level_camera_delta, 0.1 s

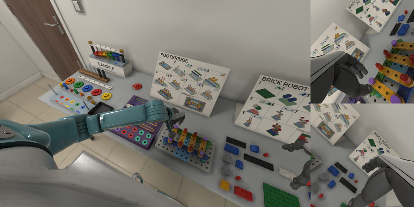R 413 416 104, 0 100 0, 43 0 90, 96, tips 15 -12 123, 21 106 124, 4 106 125. L 99 539 320, 4 100 3, -75 5 -66, 27, tips 15 -26 125, 24 -68 126, 6 -67 125. Base. Camera 670, 0 77 64, 100 0 0

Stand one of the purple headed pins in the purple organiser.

R500500500 L540484454500518499499t500500500i500500500m500501500 B500500500
